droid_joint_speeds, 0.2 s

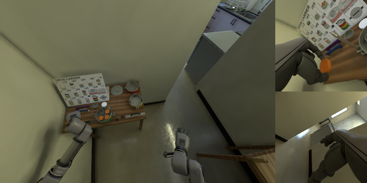R joints -29 12 132 159 54 -170, 362 -266 156, 25 -40 -88, 96 2 27, 96, tips 15 -12 123, 26 105 124, 5 106 125, -16 106 122, -40 102 103. L joints -22 29 120 -18 -85 48, 321 491 185, -18 33 -93, -77 -64 -8, 22, tips 14 -20 124, 22 -68 126, 5 -45 63, -12 -43 56, -28 -40 51. Torso joints 587. Base. Head 12 58. Camera 228 14 886, 53 11 -84, 21 -98 0

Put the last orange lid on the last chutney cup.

[0.00, -0.01, 0.00, 0.00, 0.00, -0.01, 0.00, 0.000, 0.000, 0.000, 0.000, 0.000, 0.000, 0.000, 0.000, 0.000, 0.000, 0.000, 0.000, 0.000, 0.000, 0.000, 0.10, -0.45, 0.48, 0.01, 0.28, -1.28, 0.93, 0.000, 0.000, 0.000, 0.000, 0.000, 0.000, 0.000, 0.000, 0.000, 0.000, 0.000, 0.000, 0.000, 0.000, 0.000, 0.000, 0.000, 0.000, 0.00, 0.00, 0.00]
